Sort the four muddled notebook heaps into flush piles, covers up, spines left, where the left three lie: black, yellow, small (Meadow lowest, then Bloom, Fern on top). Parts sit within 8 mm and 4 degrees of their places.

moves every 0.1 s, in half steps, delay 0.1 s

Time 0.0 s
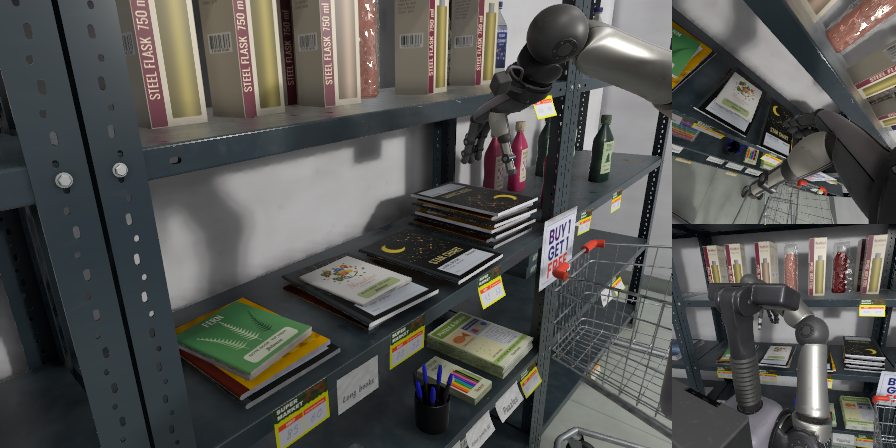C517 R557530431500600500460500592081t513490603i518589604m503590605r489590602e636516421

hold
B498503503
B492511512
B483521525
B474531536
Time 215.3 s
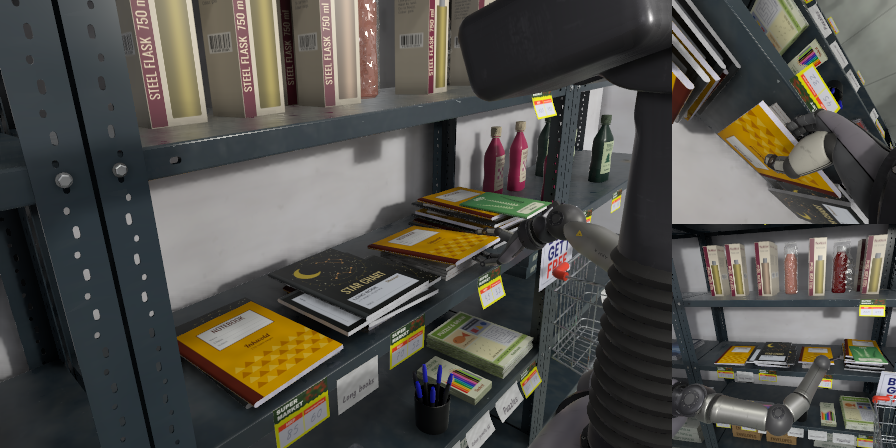C517 R577588500429492570494600506030t513522604i517565605m503565605r489564602e626584396

Ri500499500m501500500
R496500499499500497500t500499500m501499500
R496502499493502491500
R496506500483502483500i500499500m500498500
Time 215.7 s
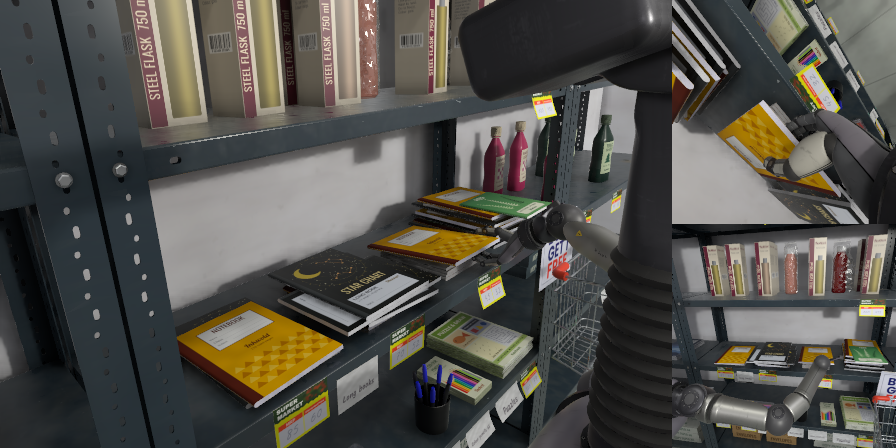C517 R576589500429492570495600505033t513520604i517565605m504566605r489565603e626584396

R492510504471500470500i501498500r500499499
R489514507458500459500m499498500
R488516508452500450500m500498500
R488518510451500449500m500498500r500499500
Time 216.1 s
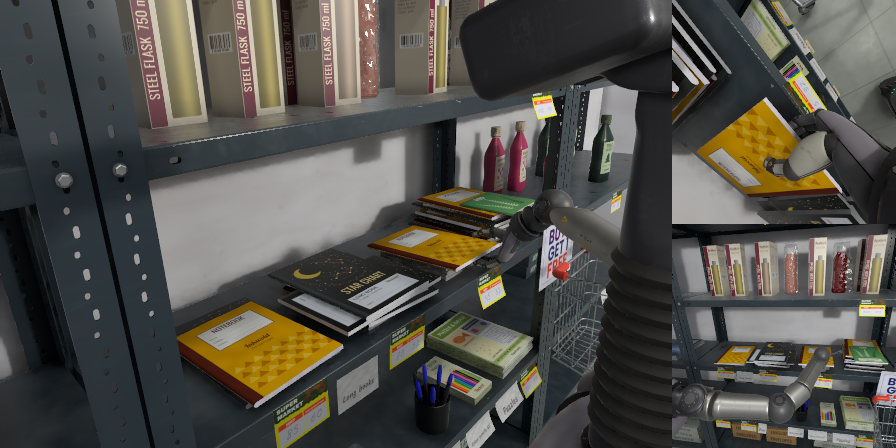C517 R576591501430513570509599491032t513519604i518564605m504565605r489565602e622578401

R489514507459500457500m500498500
R492510504468500467500m500498500r500498500
R499504497482500480500i499497500m500497500r500497500
R505502491i499495500m500497500r500496500
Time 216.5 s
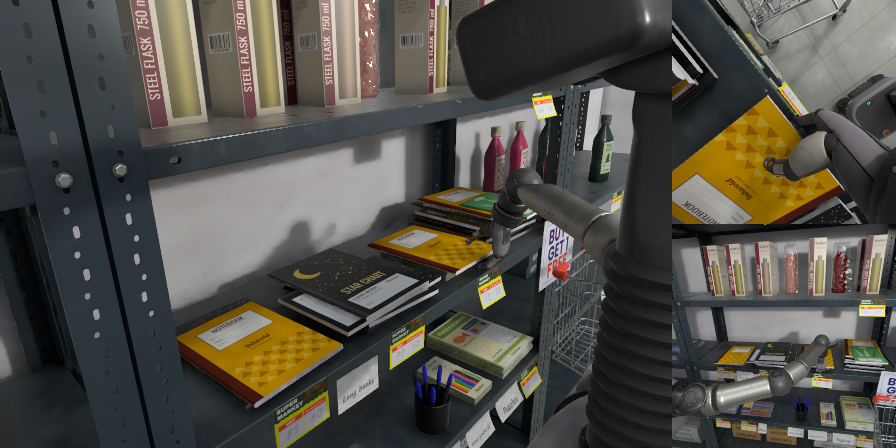C517 R574596502438550561535587464031t513519604i518563605m503562605r489563602e608566410

R513498483
R522498476i500498500
R528498472
R530490464
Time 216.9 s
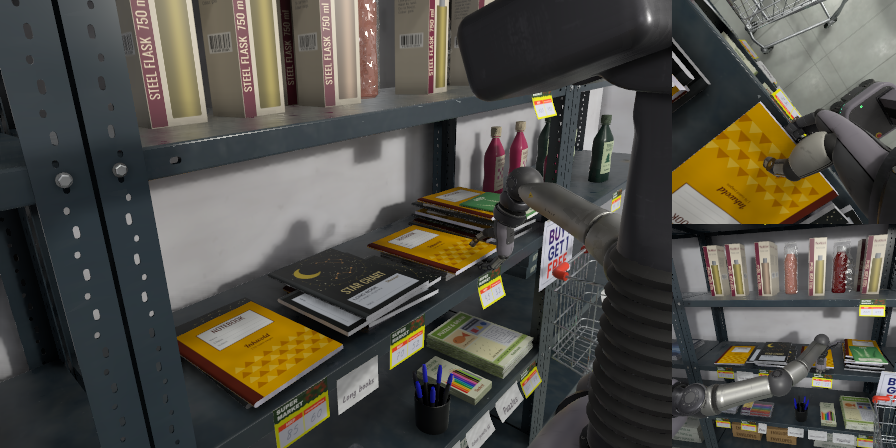C517 R576596500440553560537585463027t513519604i517559605m503559605r489560602e608566410

R525452443508500507500
R515410425515500516500
R497394422521500523500
R481408437523500524500
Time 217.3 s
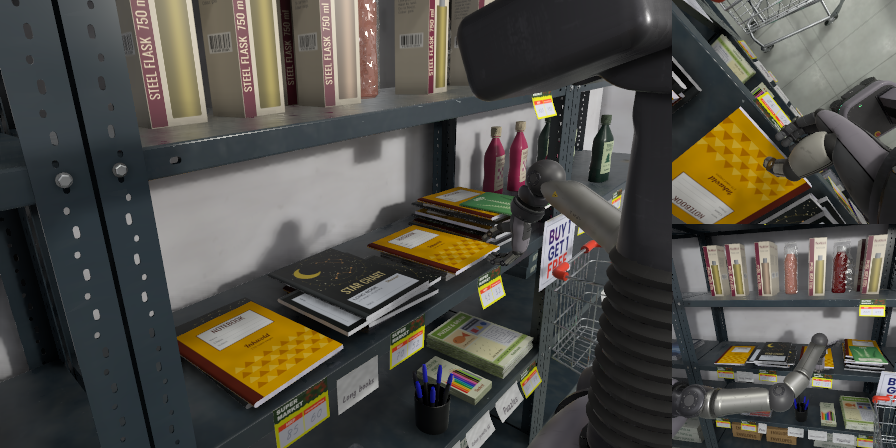C517 R581587490437546562532589468027t513520604i518559605m503559605r489560602e618572404

R477442464
R485472484508500507500
hold
hold
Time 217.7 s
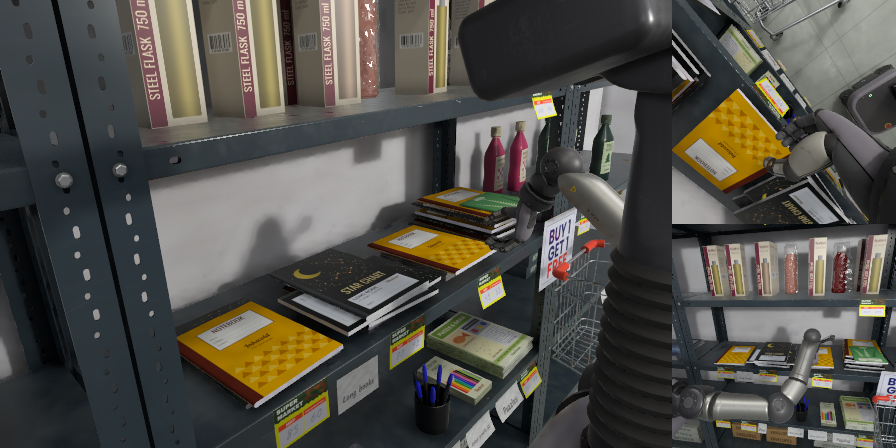C517 R578577484434535566525594476027t513520604i518559605m503559605r489560602e622577401

hold
B498496500
B493485499
B487473497
B485468497
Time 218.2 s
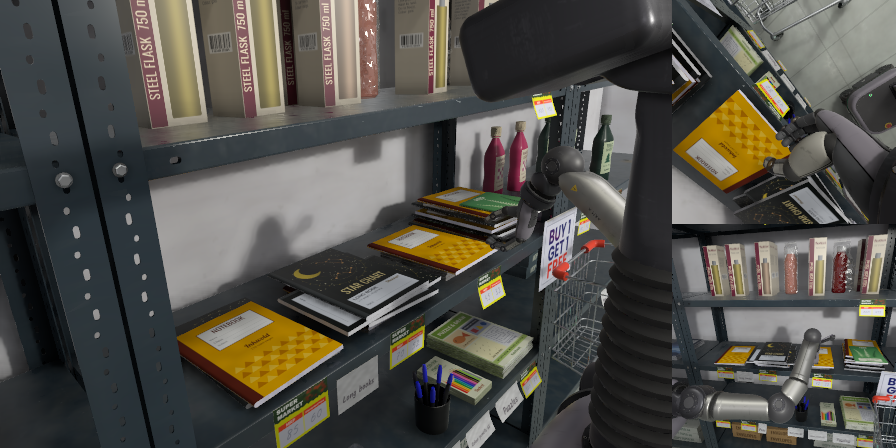C517 R579576484434535566525594476027t513520604i518559605m503559605r489560602e625577401

B488474498
R495496496
hold
hold
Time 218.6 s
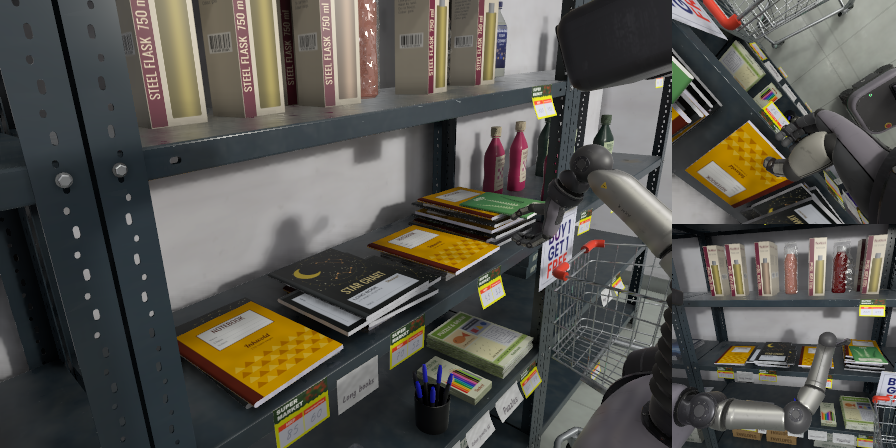C517 R593577489434534567524594475027t513520604i518559605m503559605r489560602e636578405

hold
hold
hold
hold
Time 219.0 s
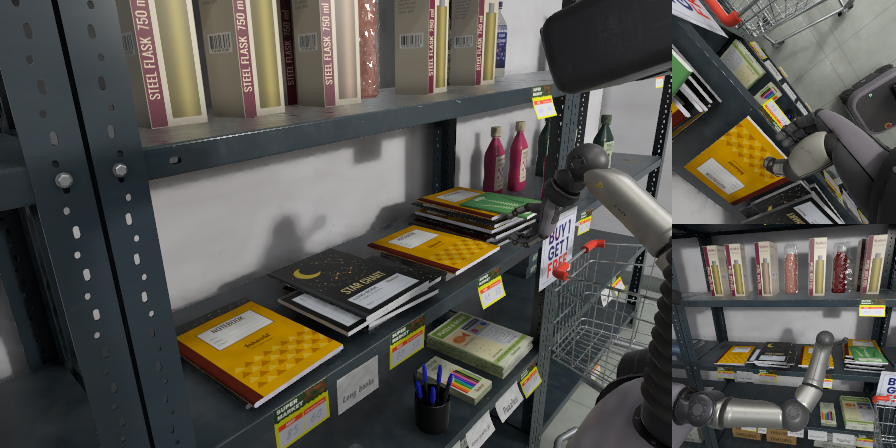C517 R591577488434535567524594475027t513520604i518559605m503559605r489560602e635577405

R493498497501498496500
R467498490508482484500
R434498482518464468500
R397498472531442452500
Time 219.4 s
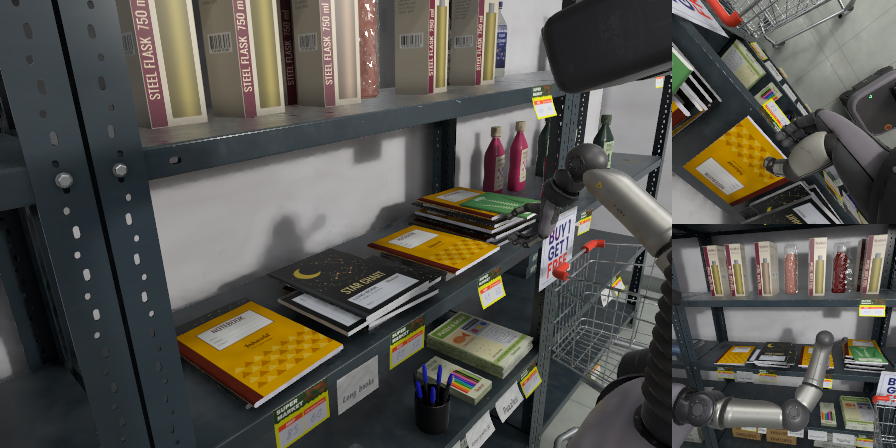C517 R590577488433536565527593477027t513520604i518559605m503559605r489560602e635577405

R372498465541426441500
R353500460551414438500
R339500457557406438500
R331500454559402445500
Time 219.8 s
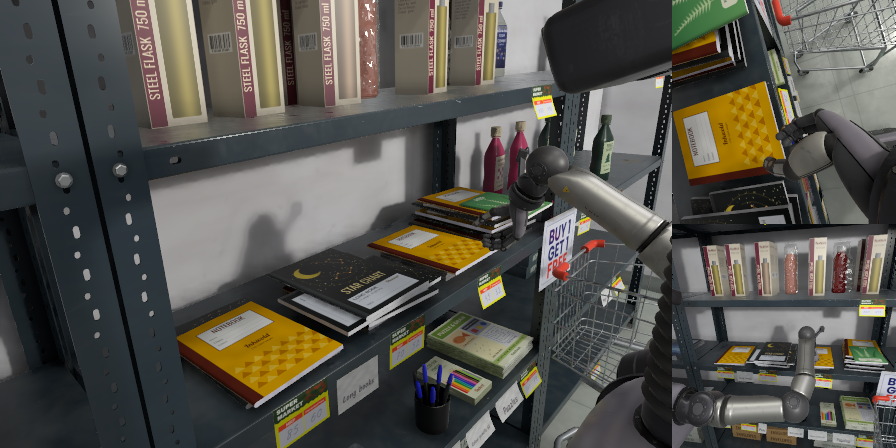C517 R570577483424547546558580514027t513520604i518559605m503559605r489560602e632572408

R328500453557404451500
R330502451551416461500
R335502451543430471500
R338504452531448480500
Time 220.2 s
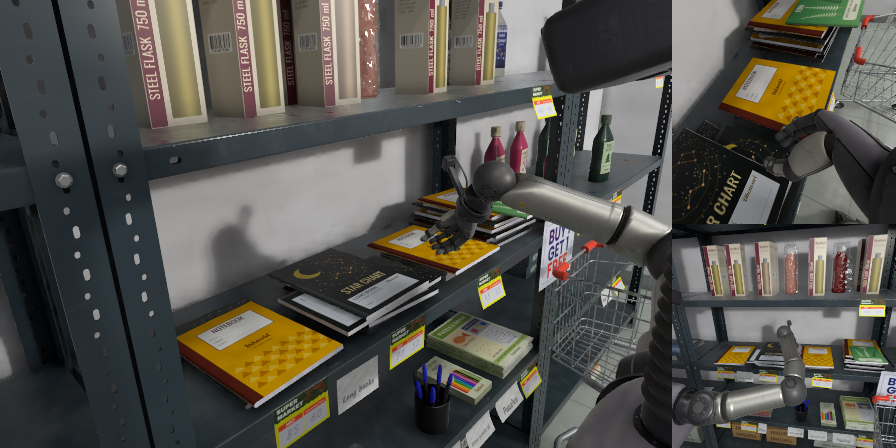C517 R541578474423560520555547569027t513520604i518559605m503559605r489560602e623564413

R338504452524460488500
R333506450518468492500e386452524
R327508448517470494500e373460519
R320510445515472493500
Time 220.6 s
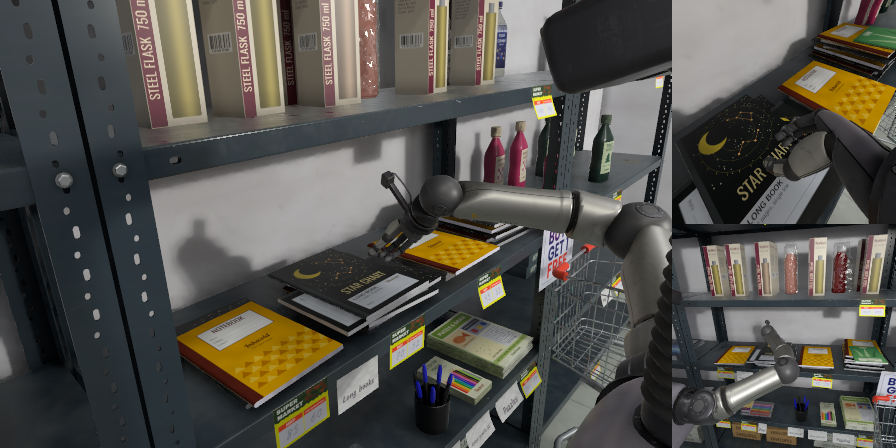C517 R513579466426566509537529589027t513520604i518559605m503559605r489560602e608555417

R315512446515474493500
R315514446515476495500
R318516445514476497500
R326518446512478496500
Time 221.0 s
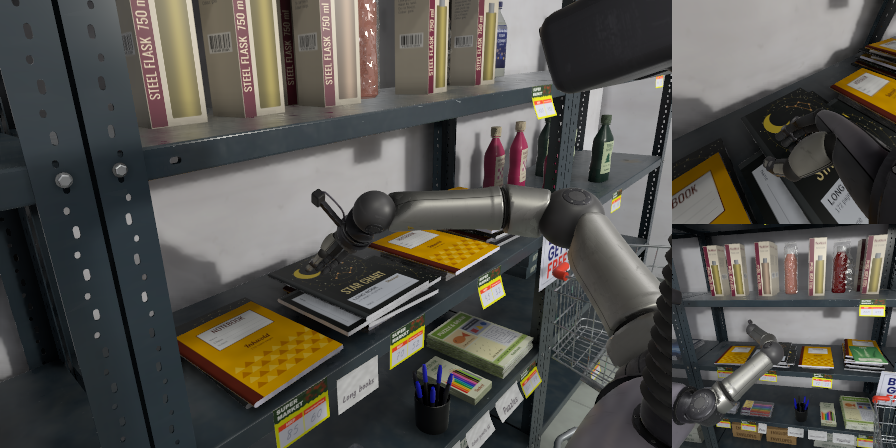C517 R481582458428569503522519596027t513520604i518559605m503559605r489560602e582549418

R334518448511480498500
R345518453510484497500
R360518458509486499500
R379518463507488498500
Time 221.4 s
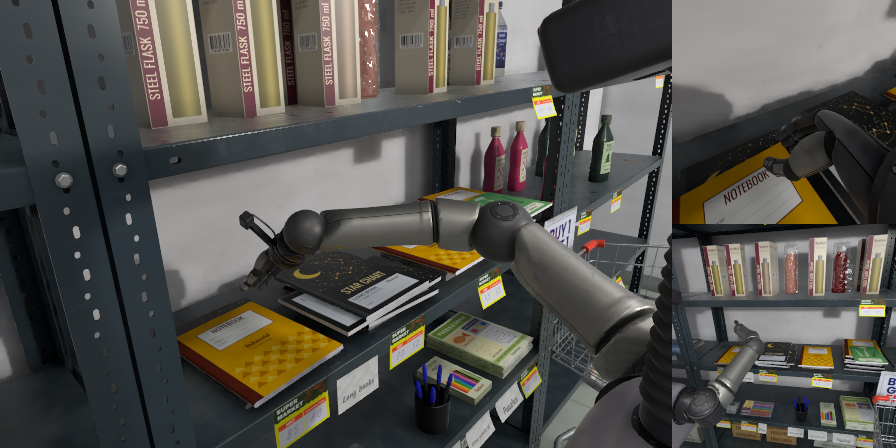C517 R452586449430571498510512599027t513520604i518559605m503559605r489560602e555552411

R400518471506490500500
R429518478506494500500
R452518484504496501500
R475512493
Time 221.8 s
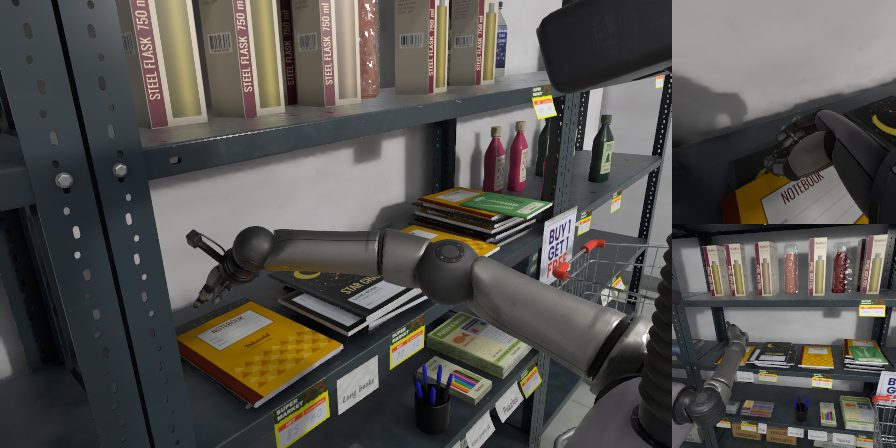C517 R433589444431572496504508600027t513520604i518559605m503559605r489560602e535561398

hold
R498500499
hold
hold
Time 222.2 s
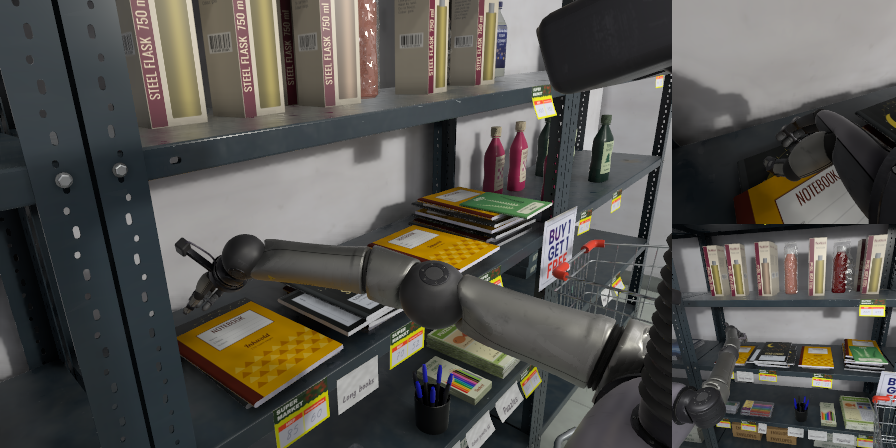C517 R430591443431572496503508600027t513520604i518559605m503559605r489560602e530565393

R502508501
R502518501
R503526499
R505524498
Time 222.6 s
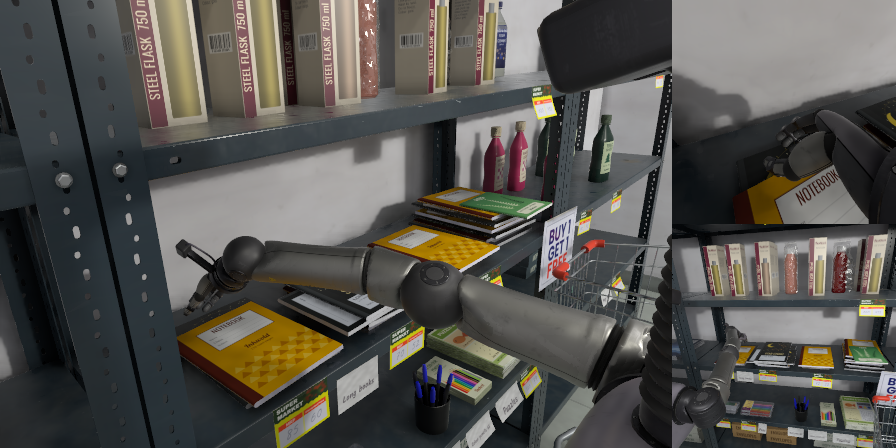C517 R430593443431572496503508600027t513520604i518559605m503559605r489560602e530565393

R515516489
R527506474
R548500458
R561498446
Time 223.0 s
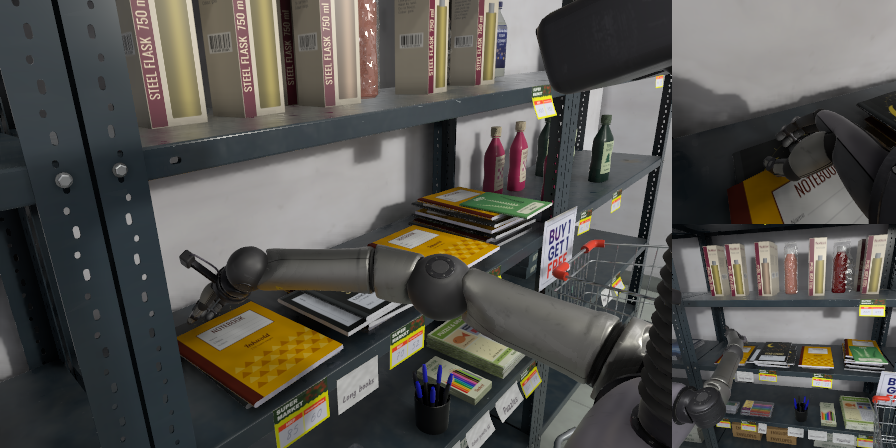C517 R432596442431572496503508600027t513520604i518559605m503559605r489560602e535563398

R561498446
R550498452
R531500469
R515496482
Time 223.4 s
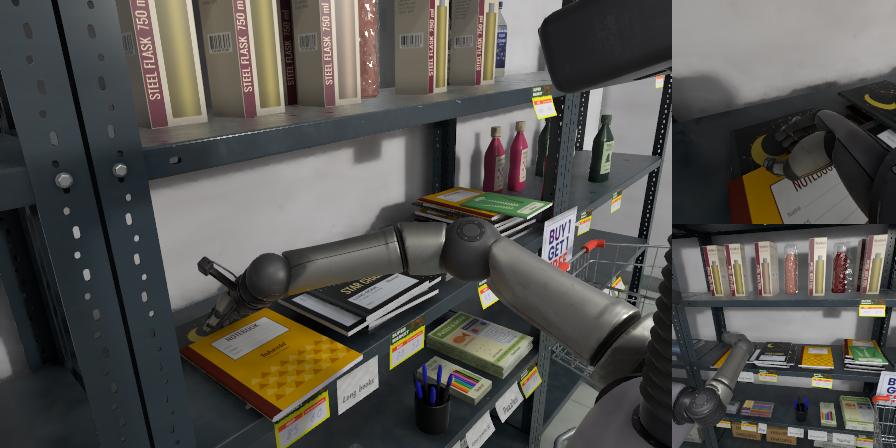C517 R441596433430572497503507600027t513520604i518559605m503559605r489560602e546554406

R505476493
R502456494498504499500r500499500
R520454486491518501500e510480497
R545466470477540504500
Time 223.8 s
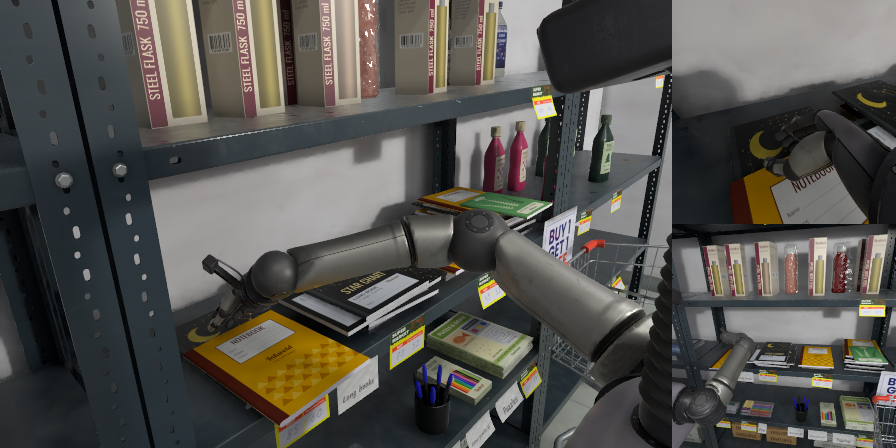C517 R443593432430572497503508600027t513520604i518559605m503559605r489560602e548552406

R581480449460572511500
R611486431442598517500
R631490419433614524500
R640494416430618532500
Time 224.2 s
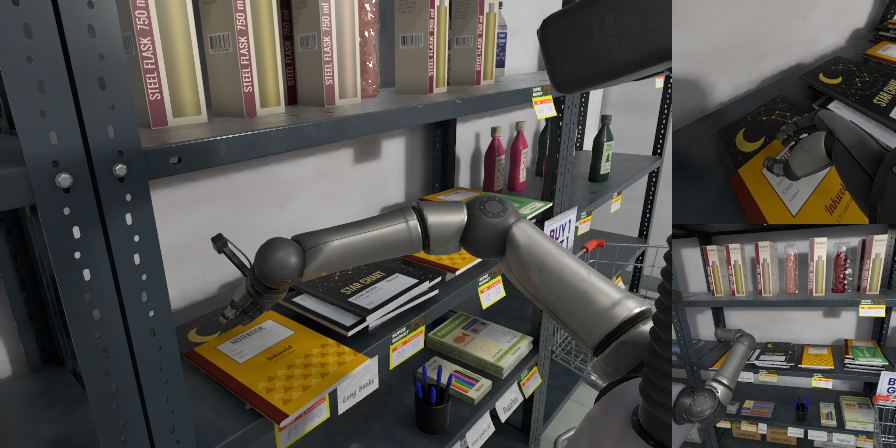C517 R454588425427568507536529589027t513520604i518559605m503559605r490559602e552546406

R641500414431618536500
R641504414431616541500
R639508413433614548500
R634514416438610552500
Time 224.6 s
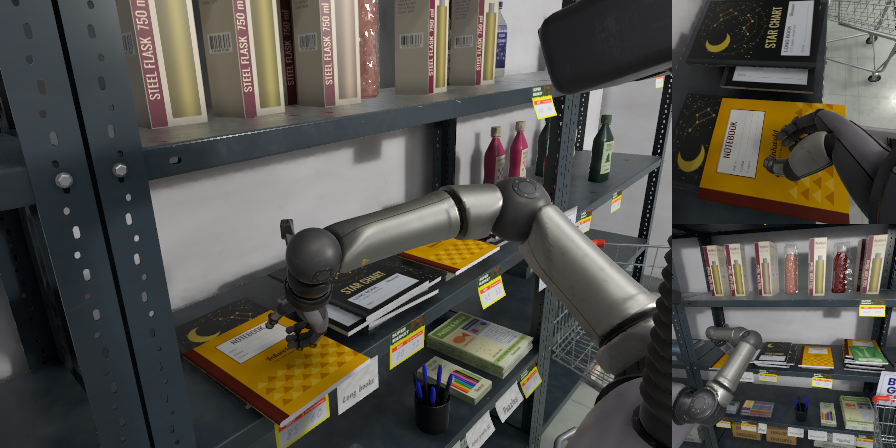C517 R475588413426561529567563539027t513520604i518559605m503559605r490559602e563542409

R614518430448592547500
R586524447461570537500
R549536467477542521500
R519548484
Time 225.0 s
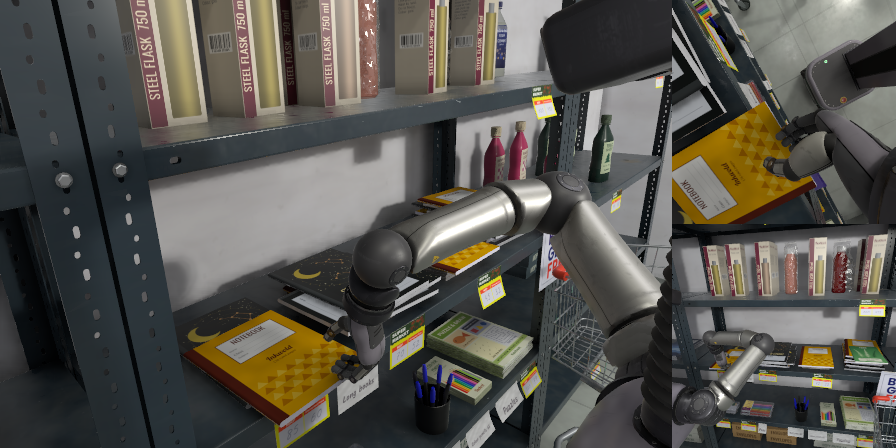C517 R498590400435553554546584472027t513520604i518559605m503559605r490559602e578542414

R502554494e495524513
R498552499497500501500
R498536499
hold
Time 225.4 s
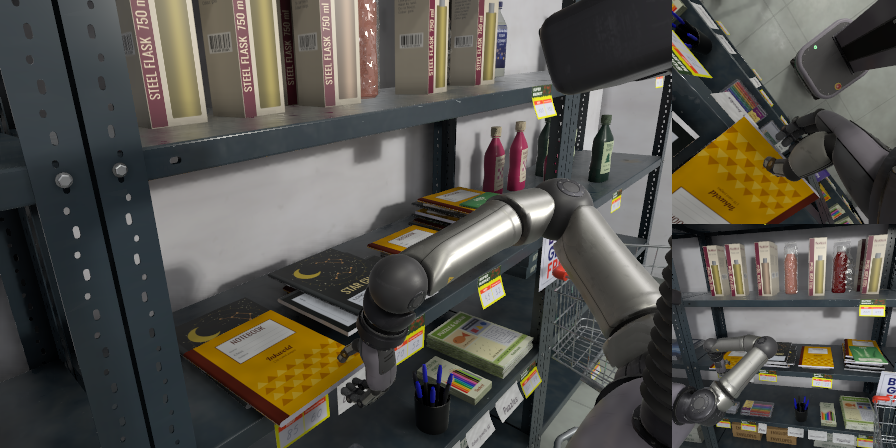C517 R501598398438553557540585464027t513520604i518559605m503559605r490559602e579545416

hold
hold
R501500498
R498500499
R489500507
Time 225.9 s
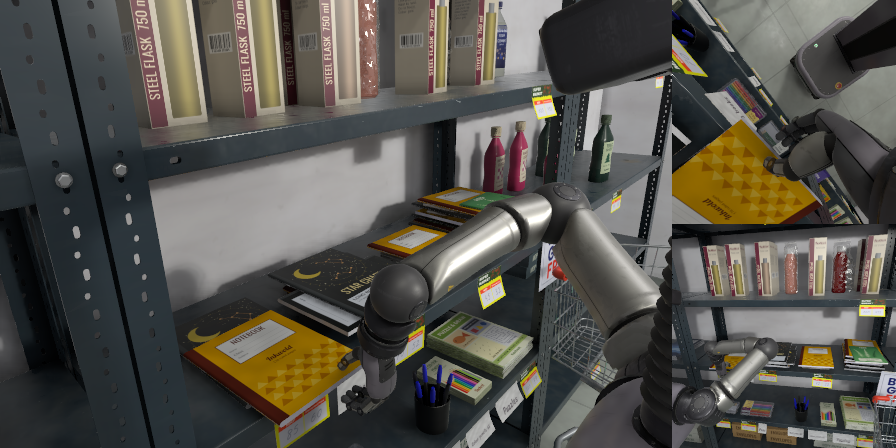C517 R501601398437553557539585464027t513520604i518559605m503559605r490559602e579547417

R479500516
R470500523501502498500
R464500527
R466500523
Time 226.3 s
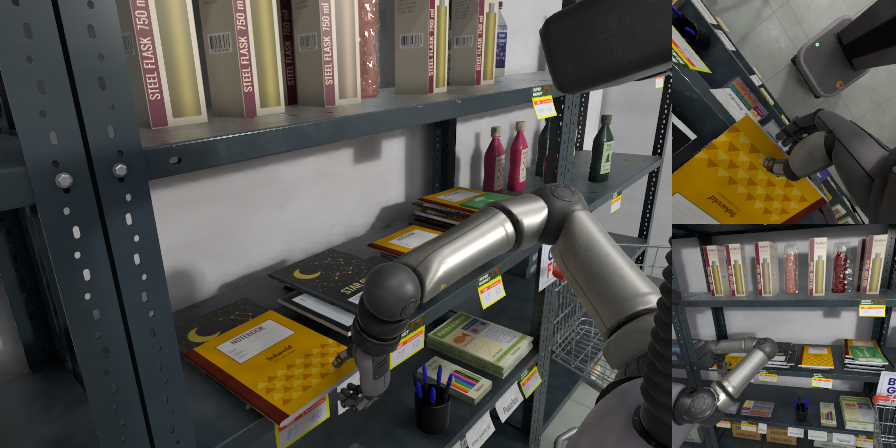C517 R499601400437553557539585464027t513520604i518559605m503559605r490559602e577547417

R474498518503500503500
R488494508513500516500
R501486498527500529500
R510480491546502549500
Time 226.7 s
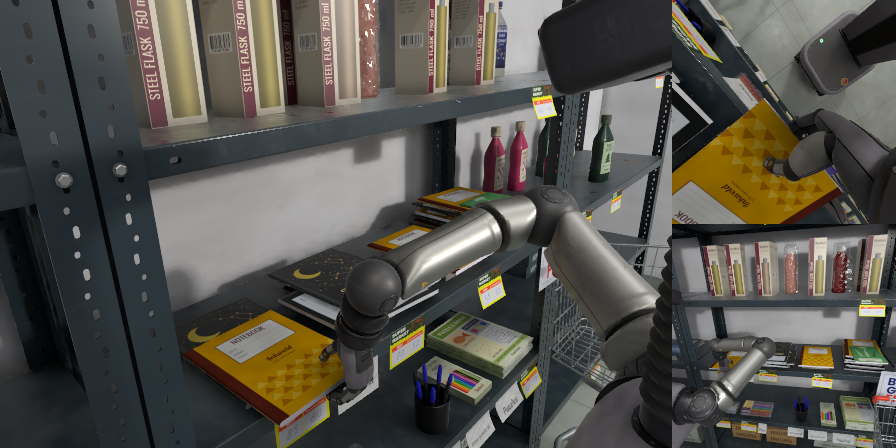C517 R493601404437551558538586466027t513520604i518559605m503559605r490559602e575547416

R511474487556500562500e511492498
R512474485554500561500
R509476486545498551500t500503500m500496500
R504482491529498532500t500504500m500495500
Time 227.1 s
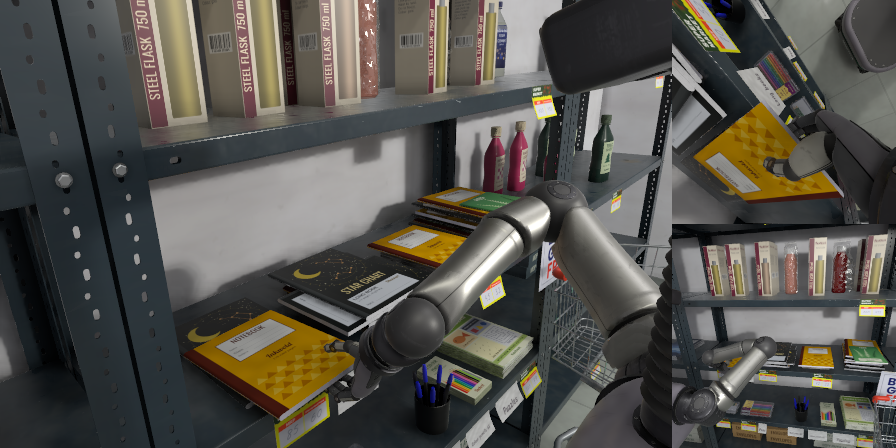C517 R495597403428511568509599493028t513520604i518560605m503560605r489560602e577546416

R500490494m500500499
R499494497504500506500t500503500m500501499
Rt500503500
hold
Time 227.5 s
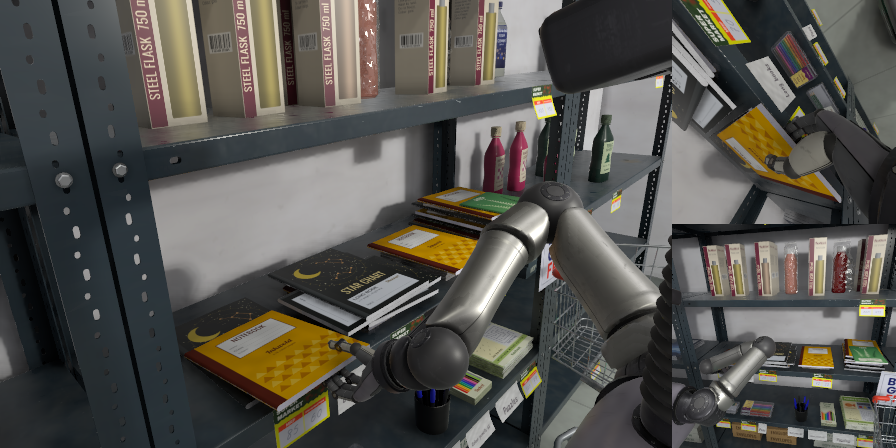C517 R495594402427492568495600506024t513523604i518560605m503559605r489559602e576546416

Rt500503500
Ri500500501
Rt500502500i500500501
Rt500502500i500499500
Rt500502500i500499499
Rt500502500
Rt500502500
Rt499502500
